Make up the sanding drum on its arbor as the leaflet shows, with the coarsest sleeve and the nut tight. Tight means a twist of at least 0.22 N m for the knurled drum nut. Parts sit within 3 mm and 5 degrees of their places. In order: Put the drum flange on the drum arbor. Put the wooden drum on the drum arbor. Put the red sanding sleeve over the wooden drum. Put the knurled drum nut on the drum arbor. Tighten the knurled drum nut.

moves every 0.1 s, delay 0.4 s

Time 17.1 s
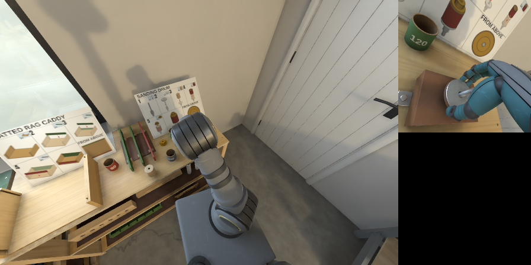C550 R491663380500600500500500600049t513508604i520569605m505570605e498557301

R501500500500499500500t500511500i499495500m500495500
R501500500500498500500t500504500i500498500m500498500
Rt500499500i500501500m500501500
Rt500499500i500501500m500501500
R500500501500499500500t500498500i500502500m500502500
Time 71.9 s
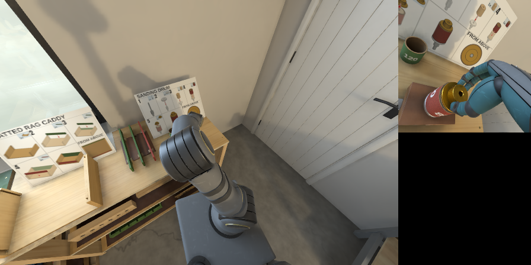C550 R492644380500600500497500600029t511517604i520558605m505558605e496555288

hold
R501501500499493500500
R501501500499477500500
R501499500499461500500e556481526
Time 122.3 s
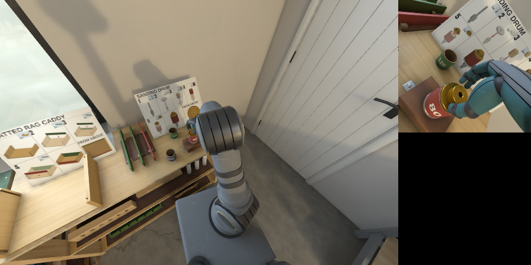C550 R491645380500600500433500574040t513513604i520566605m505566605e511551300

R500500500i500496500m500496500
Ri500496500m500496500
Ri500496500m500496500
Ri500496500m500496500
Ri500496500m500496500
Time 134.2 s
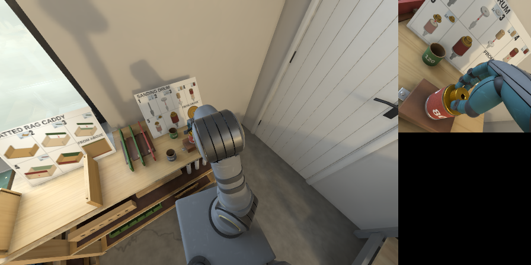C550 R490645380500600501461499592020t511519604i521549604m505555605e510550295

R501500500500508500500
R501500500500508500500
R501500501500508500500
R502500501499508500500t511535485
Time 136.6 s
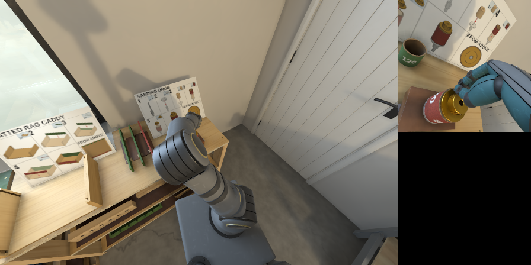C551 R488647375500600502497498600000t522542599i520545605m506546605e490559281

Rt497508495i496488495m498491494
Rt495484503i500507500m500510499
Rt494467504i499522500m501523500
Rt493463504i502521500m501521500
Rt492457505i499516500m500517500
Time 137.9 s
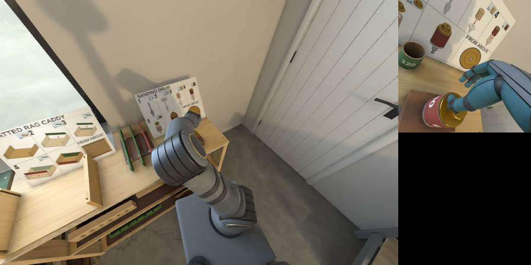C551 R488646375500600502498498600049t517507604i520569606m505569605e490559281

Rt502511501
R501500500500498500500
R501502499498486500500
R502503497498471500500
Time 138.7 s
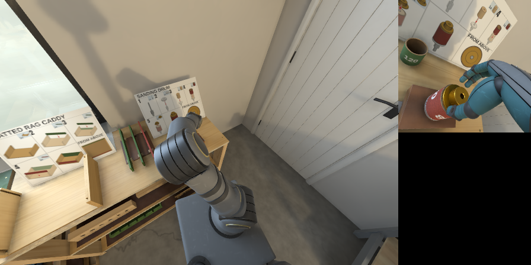C550 R490645381500600501496499600047t512509604i520568605m505569605e494556289

hold
R500499500500492501500
R500500500500497501500
hold
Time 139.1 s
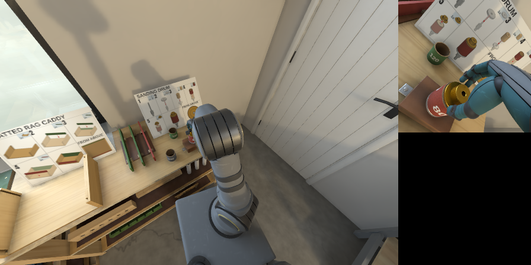C550 R491646380501600499453502588046t512510604i520568605m505569605e511550298

hold
hold
hold
R501500501
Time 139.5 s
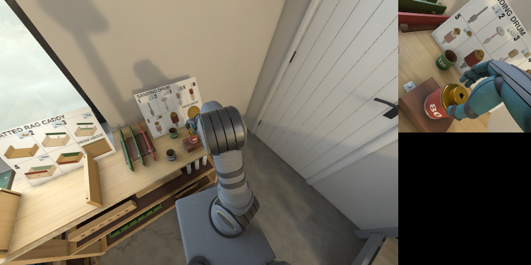C550 R491645380500600501434500575046t512510604i520568605m505569605e512551300

Rt500502500i500497500m500497500
Rt500504500i500495500m500495500
R501500501t500504500i500495500m500495500
Rt500504500i500495500m500495500
Rt500504500i500495500m500495500
Rt500504500i500495500m500495500
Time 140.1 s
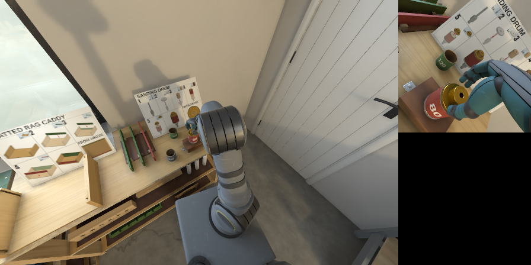C550 R491645380500600501433499574044t512511604i520567605m505567605e512551300

Rt500504500i500495500m500495500
Rt500504500i500495500m500495500
Rt500499500i500495500m500495500
Ri500495500m500500499
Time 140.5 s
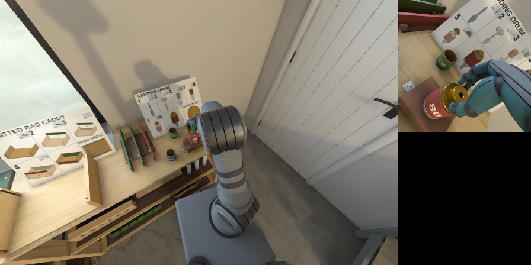C550 R491645380500600501433499574034t512515604i520561605m505562605e512551300

Rt501509499i499498500m500497499
Rt502525493i498493497m500491496
Rt503531490i498489496m499487495
Rt503528491
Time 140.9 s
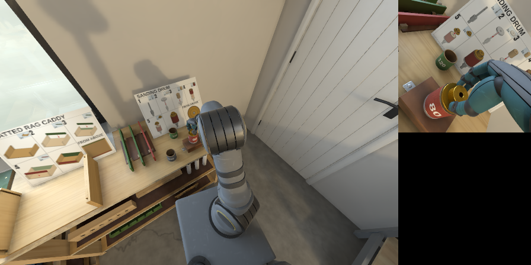C550 R491645380500600501433499574027t512515605i521555605m505556606e512551300

Ri498486496m500486495
hold
Rm500486494
hold
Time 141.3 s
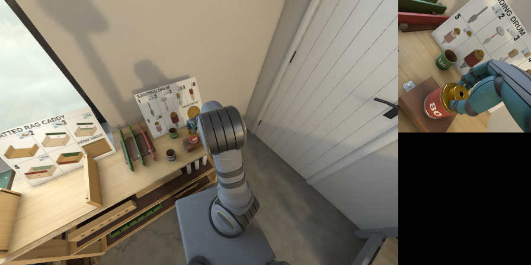C550 R491645380500600501433499574023t513519604i520555605m505556605e512551300

R500500500500501500500
R501499501500508500500
R501499501500515500500
R501499501500516500500
R500500500500514500500
R500500500500510500500
R500499500500509500500
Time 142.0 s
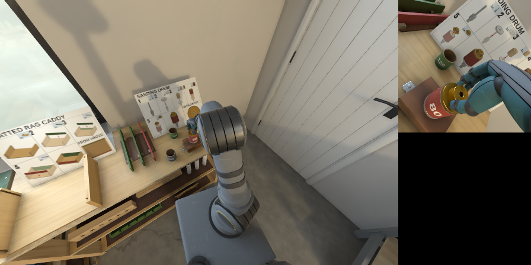C550 R491645380500600501436500577023t513519604i520554605m505556605e512551300

R501499501500508500500
R501499501500508500500
R501500501500508500500
R501500501500508500500
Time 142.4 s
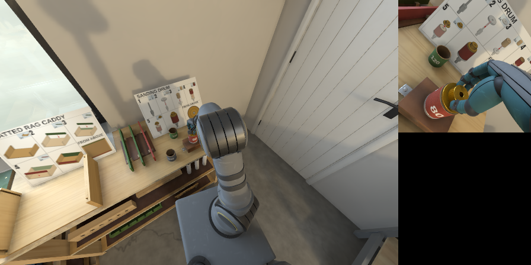C550 R491645380500600501448500586023t512519604i520554605m505556605e512550298

R501500500500508500500
R500499500500508500500
R500499500500508500500
R500499501500508500500
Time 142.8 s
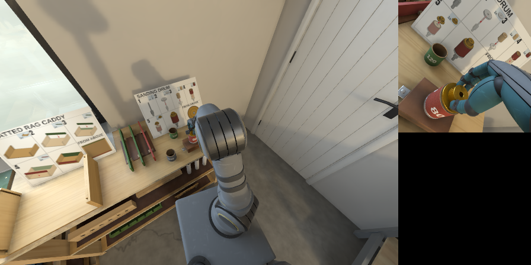C550 R491645380500600501456500590023t512519605i520554605m505556605e511550297

R501500501500508500500
R501500501500508500500
R501500500500508500500
R501500500500508500500
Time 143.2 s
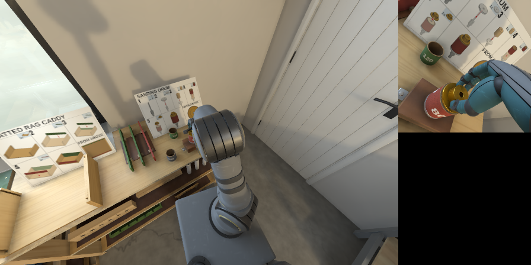C550 R491645380500600501463500593023t512519605i520554605m505556605e510550295

R500500500500508500500
R500500501500508500500
R500500501500508500500
R500500501500508500500
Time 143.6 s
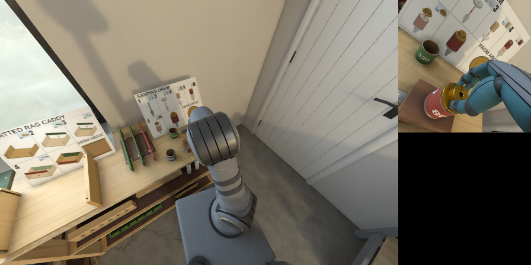C550 R491645380500600501472500596023t512519605i520554605m505556605e508550294

R501500501500508500500
R501500501500508500500
R501500500500507500500
R500500500500508500500
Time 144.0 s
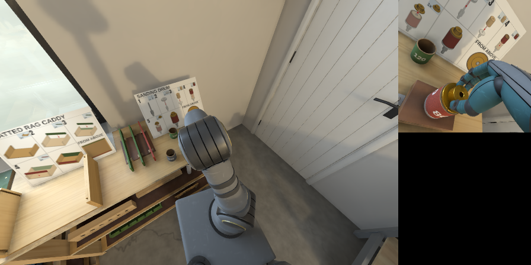C550 R491645380500600501479500598023t512519605i520554605m505556605e504551292

R500500500500508500500
R500500501500508500500
hold
hold
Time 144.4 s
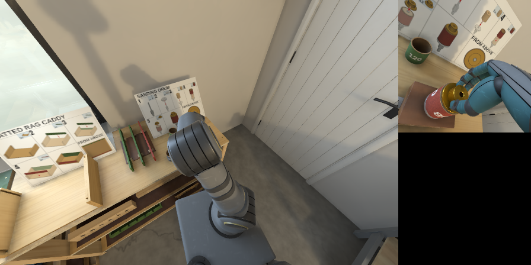C550 R491645380500600501488499599023t512519605i520554605m505556605e499553290

hold
hold
hold
Rt502515497i499494498m500493498
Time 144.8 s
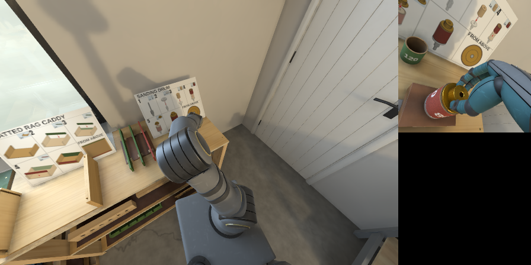C550 R491645380500600501496499600023t512519605i520554605m505556605e494556288

Rt501500500i500499500m500499500
Rt500499500i500501500m500501500
R501500500t500499500i500502500m500502500
Rt500499500i500502500m500502500
Rt500498500i500503500m500503500
Rt501494500i500510500m500508500
Rt501496500
Rt501498500i499506500
Rt500501500
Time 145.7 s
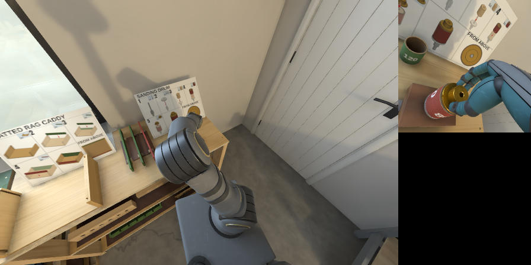C550 R491645380500600501497499600029t512516605i521557606m505558605e493556288

hold
hold
R501501500499484500500
R500500500499468500500
R501497501500453500500e562480529
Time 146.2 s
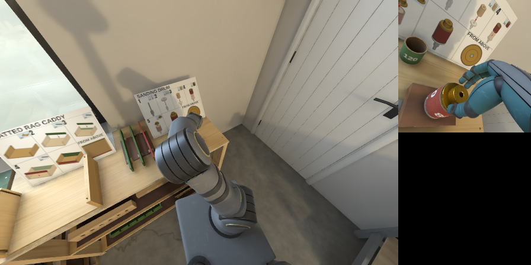C550 R491645380500600501497499600041t513512605i520566606m505566605e493556288

R500493502501443500500
R499492502502436501500
R498494502502432501500
R499496501501431502500
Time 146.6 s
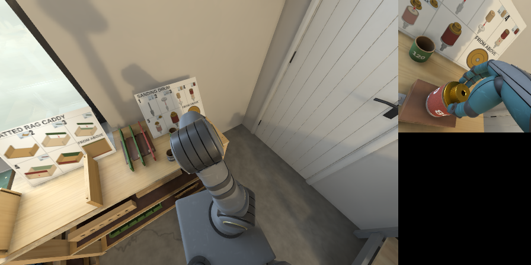C550 R492646380501600499478502598041t513512605i520566606m505566605e500553292

R500498500500431501500
R501499499499431501500
R502501499499431500500
R502502499499431500500
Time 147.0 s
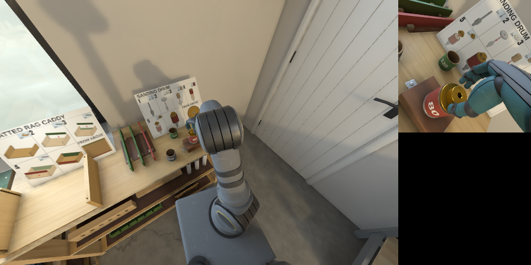C550 R491644380502600500422501563040t513513605i520566606m505566605e511552301

R502503499499431500500
R502503499499432500500
R502503499499432500500
R502502499499442499500
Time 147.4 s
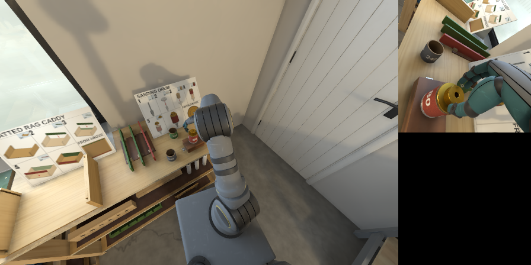C550 R490644380501600502400501493040t513513605i520566606m505566605e510559314

R501501499499461499500
hold
hold
hold
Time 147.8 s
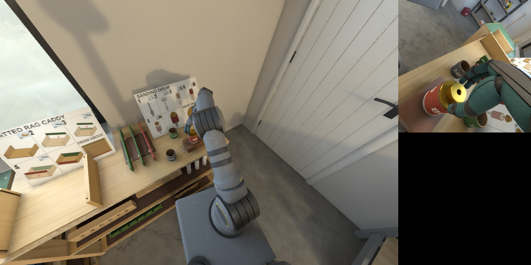C550 R491645380500600501432501427040t513513605i520566606m505566605e508572325

hold
hold
R502499500
R503498499t500504500i500496500m500497500
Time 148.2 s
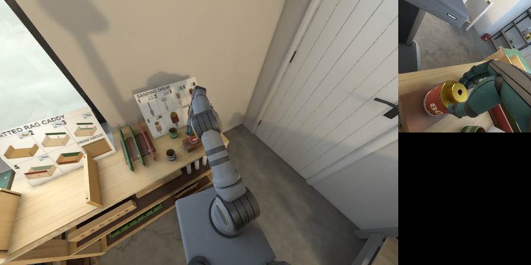C550 R491645380500600501452501412040t513513605i520566606m505566605e507577329

Rt500506500i500494500m500495500
R502498499i500494500m500495500
Rt500506500i500494500m500495500
Rt500505500i500494500m500495500
Rt500501500i500498500m500495500
Ri500499499m500495500
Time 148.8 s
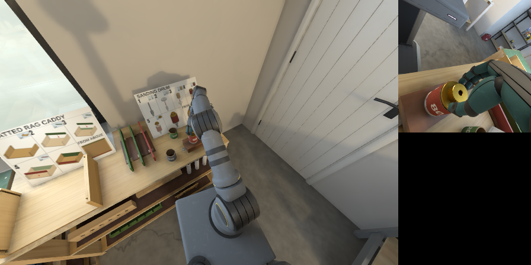C550 R492645379501600501452501412035t513515605i520562606m505563605e507577329

Rt501516496i499491498m500494498
Rt503530489i498484495m500489495
Rt503531488
Rt503529489i498484495m500488495
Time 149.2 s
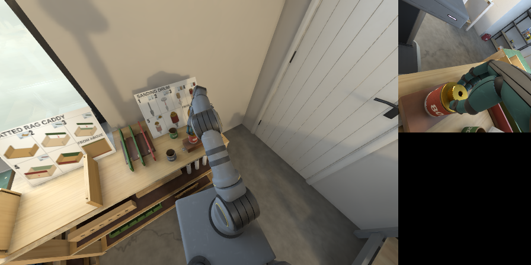C550 R492644379501600501452501412027t513519605i520558606m505558605e507577328

hold
hold
hold
R500499500500501500500
R500499500500507500500
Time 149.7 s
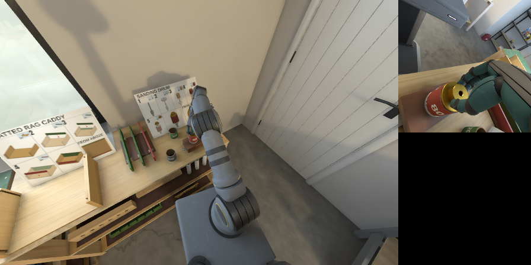C550 R492645379501600501452501412023t512521604i520557606m505557605e507577329

R500499500500514501500
R500499500500520501500
R500499500500522501500
R500499500500523500500
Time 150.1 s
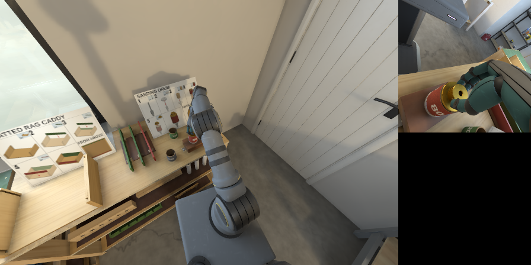C550 R492645379501600501452501412023t512521605i521557606m505557605e507577328

R500499500500524500500
R500499500500524500500t505528489m499487494
R500499500500523500500
R500499500500519500500
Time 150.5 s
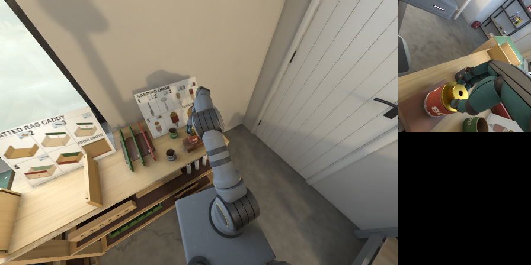C550 R491645379500600501435500424023t512521604i521557606m506557605e508574327

R500499500500515500500
R500499501500511500500
R500499501500509500500
R500499500500508501500t506530488i497483494m500486494
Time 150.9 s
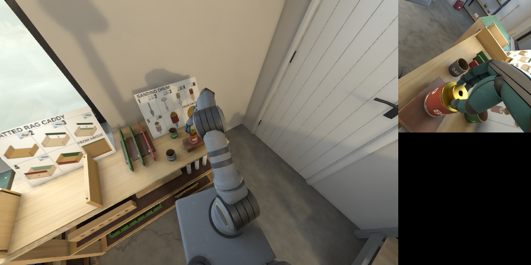C550 R491645379500600501418501443023t512521604i521557606m505557605e509570324

R501499500500508501500t506533485i496481493m500485493
R501499500500508500500t506537483i496479492m499483492
R500499500500508500500t506538482m499482492
R500499500500508500500i497478492
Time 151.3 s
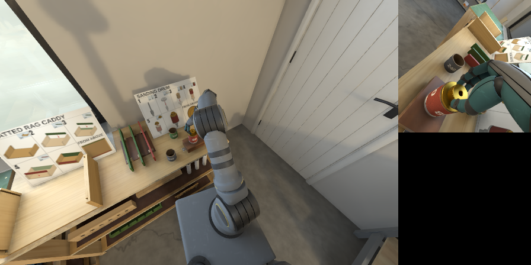C550 R491645379501600500411501454023t512521604i521557606m505557605e509568322

R500499501500508500500
R500499500500508500500
R500499500500508500500
R500499500500508500500
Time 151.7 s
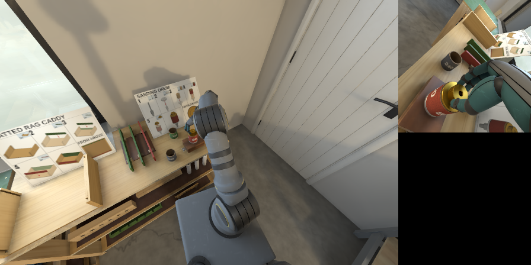C550 R491645379500600500408500460023t513521605i520557606m504557605e509566321

R500499500500508500500
R500499501500508500500
R500499501500508500500
R500499501500509501500
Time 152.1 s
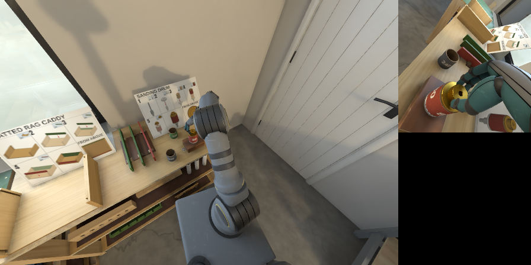C550 R491645379500600500405500469023t512521605i521556606m505557605e509565320

R500499500500509501500t508538482
R500499500500513500500
R500500500500499500500
hold
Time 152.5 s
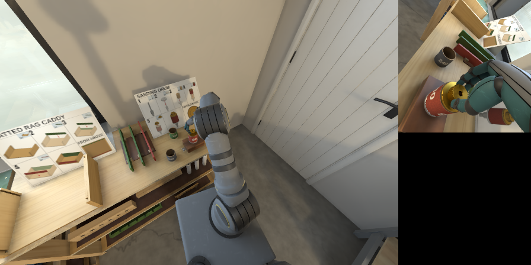C550 R491645380501600500403501476023t512521605i521556606m505557605e510564319

hold
hold
hold
Rt505534485i496482493m499486493
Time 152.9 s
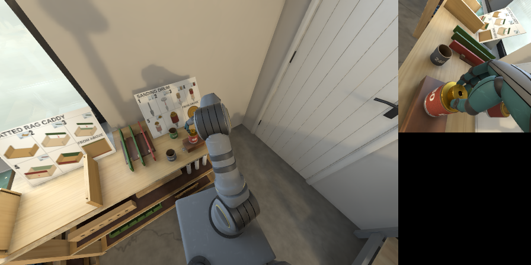C550 R491645380500600500401500484023t513521605i521556606m505556605e510562317

Rt502515496i498492498m500494498
Rt500499500i501500500m501500500
Ri501501500m501501500
Rt500499500i500502500m500502500
Rt500499500i500502500m500502500
Rt500496500i500504500m500504500
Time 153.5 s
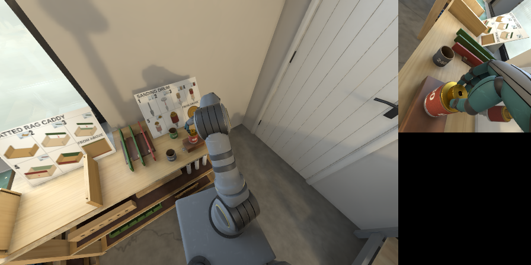C550 R491645380500600500402500480023t514520605i520557606m504556605e510563318

Rt500491499i499508499m500509500
Ri499509500m500510500
Rt500495500m500506500
Rt499499500
hold
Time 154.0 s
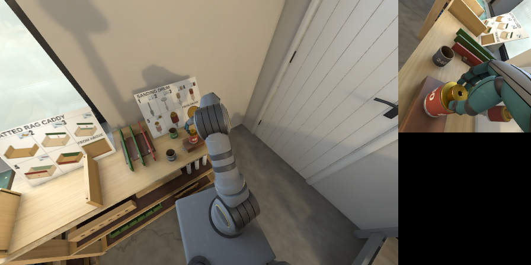C550 R491645380500600500402500480031t513517605i521560606m505560605e510563318

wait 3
R500500500t500504500i500497499m500497500
Rt500506500i500495499m500495500
Ri500495500m500495500
Rt500505500i500495500m500495500
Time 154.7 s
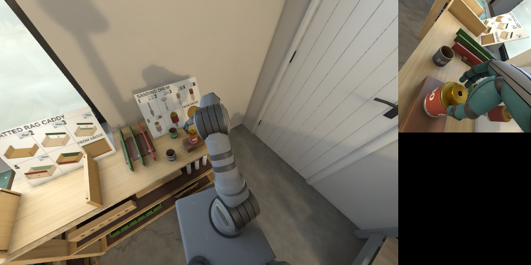C550 R491645380500600500402500480046t513510604i520569606m505568605e510563318

Rt500504500i500495500m500495500
Rt500504500i500495500m500495500
R500499500t500504500i500495500m500495500
Rt500499500i500495500m500495500
Ri500497500m500495500
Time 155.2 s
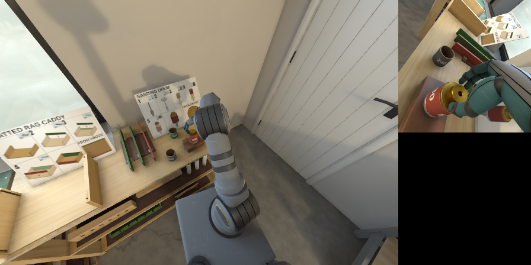C550 R491645379500600500402500480036t513515604i520564605m505564605e510563318

Rt501508499m500497499
Rt502524493i498491497m500492496
Rt504536486i497485495m499486493
Rt504537483i497482493m499483491
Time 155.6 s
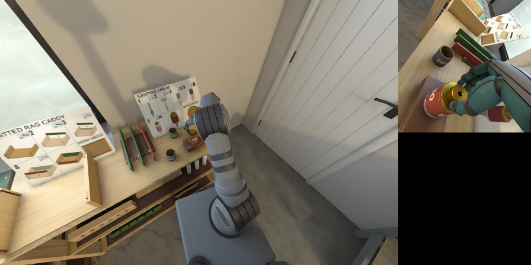C550 R491645379500600500402500480028t513516605i521557605m505557606e510563318

Rt505537484i497481493m499482492
hold
hold
R500500500500502500500t505536483i498480493
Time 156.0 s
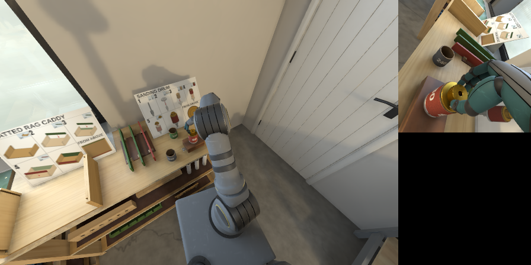C550 R491645379500600500402500480024t512520604i520557605m505556605e510563318

R500500500500508500500
R500500501500515500500
R500499501500516500500
R500499501500514500500
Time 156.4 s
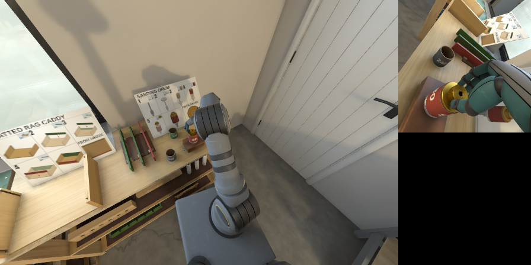C550 R491645379500600500402500480023t512520604i519556605m503555605e510563318

R500499501500511500500
R500500501500509500500
R500500501500507500500
R500500501500505500500
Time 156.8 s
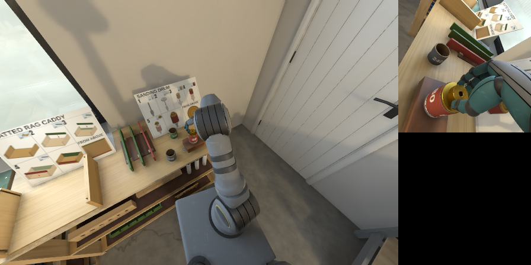C550 R491645379500600500400500493022t510520604i520556605m503556605e510561316

R500500501500504500500
R500500501500503500500
R500499501500503500500t509536483m501481491
R500499501500503500500
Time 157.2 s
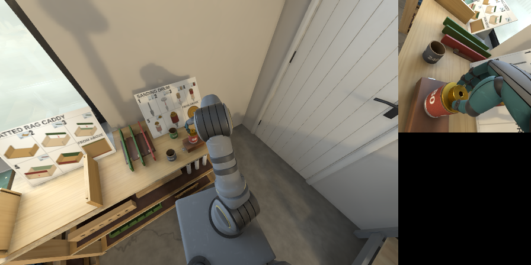C550 R491645380500600500400500502022t509520604i520556605m503556605e510560314

R500500501500503500500
R500500500500503500500
R500500500500503500500
R500500500500503500500
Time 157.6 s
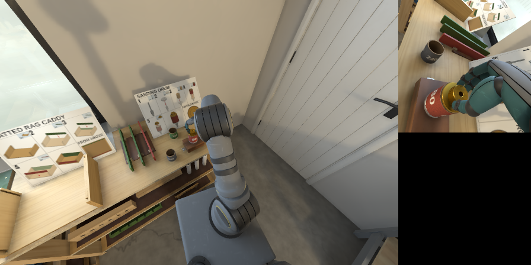C550 R491645380500600500400500506022t510520604i520555605m504556605e510559314

R500499501500503500500
R500499501500504500500
Rt510537483
R500500501500503500500
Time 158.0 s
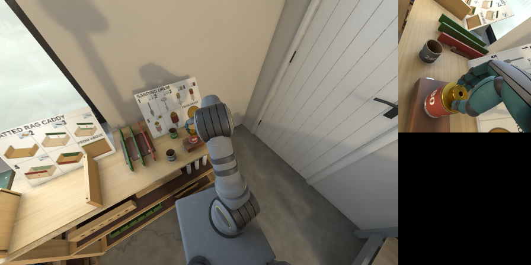C550 R491645379500600500400500508022t510520604i520555605m504556605e510559313

R500500501500503500500
R500500500500503500500
R500500500500503500500
R500500500500504500500
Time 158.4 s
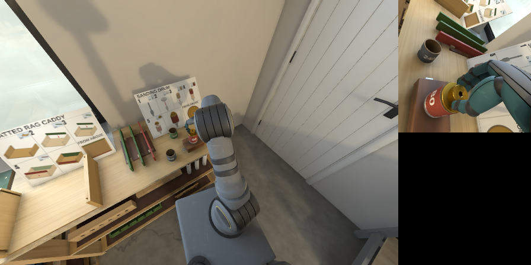C550 R491645380500600500401500511023t510520604i520555605m504556605e510559313

R500500500500505500500
R500500501500506500500
R500500501500506500500
R500499501500505500500
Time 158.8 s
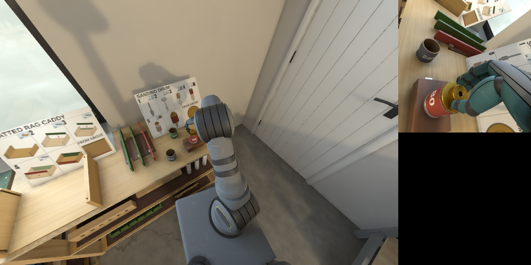C550 R491645380500600500401500514023t511520604i521556605m504555605e510558312

R500500501500504500500
R500500501500504500500
hold
R500500500500504500500t510537482i497480492m500482491
